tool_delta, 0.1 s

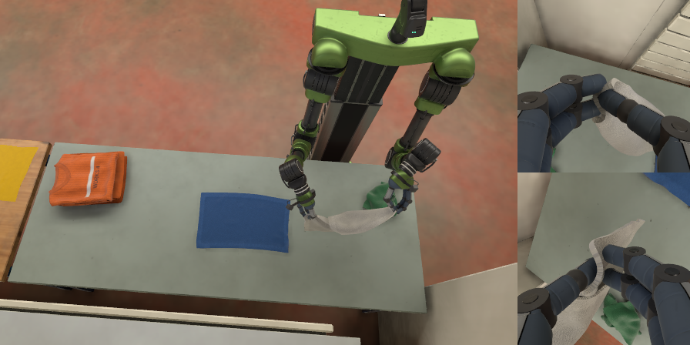R 228 1440 445, 21 93 -31, -52 38 77, 0, tips 0 -10 146, 12 7 148, -12 5 148. L 528 1272 418, -5 70 -72, -99 -13 -6, 0, tips 0 4 140, 12 -6 144, -12 -6 144. Base. Camera 2599, 1 91 40, 100 -2 0

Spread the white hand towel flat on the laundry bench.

R499500500500500500500t500530483i500477487m500478488 L499497502500500499500t500486492i500514493m500513494 B500500500
